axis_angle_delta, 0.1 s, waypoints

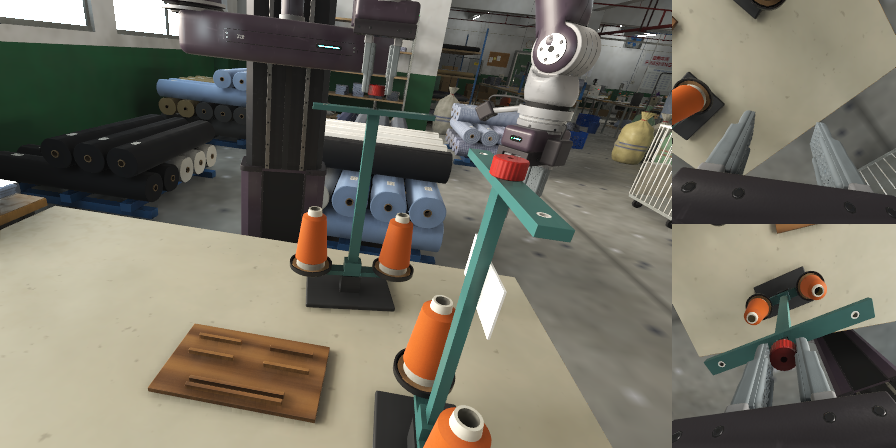R 296 143 417, 0 0 -100, -27 -96 0, 26. L 435 356 270, 0 -1 -100, -40 92 -1, 60. Base. Camera 939 -12 460, -90 16 -42, 12 99 10

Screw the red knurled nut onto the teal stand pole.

right position: 0.0 0.0 -0.8; gripper: 0.0
left position: 0.0 0.0 -0.1
base: 0.0 0.0 0.0
